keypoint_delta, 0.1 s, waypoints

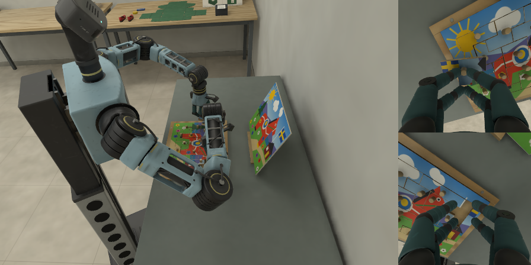R 3 785 732, 0 100 0, 50 0 -86, 24, tips 19 -20 131, 19 20 131, -19 20 131, -19 -20 131. L -47 783 1000, 1 100 1, -46 1 -89, 6, tips 19 10 130, 19 -13 130, -19 -7 129, -19 5 129. Base. Camera 855, -5 67 74, 100 8 0

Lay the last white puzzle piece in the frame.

R586499408508501507497501492t500500500i500500500m500499500r500501500 L513500344492500515506500481t500490496i500517492m500511495r500489494 B499500500
